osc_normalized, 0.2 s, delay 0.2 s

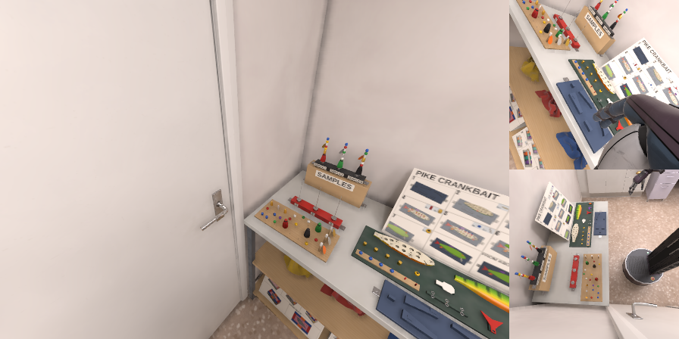R 337 -293 247, 0 0 -100, 90 43 0, 81, tips 13 -11 103, 20 89 104, 5 90 105, -8 34 56, -18 32 50. Base. Head 42 35. Camera 116 55 696, 62 55 -57, 66 -75 0

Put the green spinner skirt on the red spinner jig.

[-0.015, 0.000, 0.004, 0.000, 0.000, 0.000, -1.00, 0.000, 0.000, 0.000, 0.000, 0.000, 0.000, 0.000, 0.000, 0.000, 0.000, 0.000, 0.000, 0.000, 0.000, 0.000, 0.110, 0.053, 0.061, 0.000, 0.000]
